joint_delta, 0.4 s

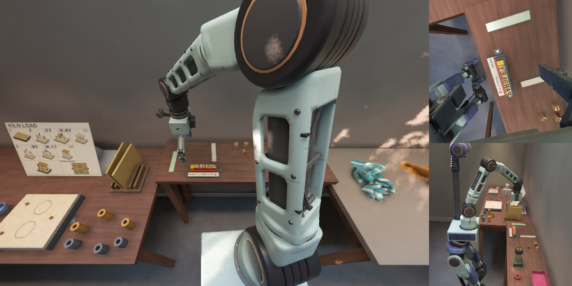R joints -11 19 23 107 -9 56 -48, 421 227 182, 1 0 -100, 100 -7 1, 138. Torso joints 383. Base. Camera -1 130 659, 68 -4 -73, -6 -100 0

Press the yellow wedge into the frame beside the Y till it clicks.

R504492503485509526492500 B500500500
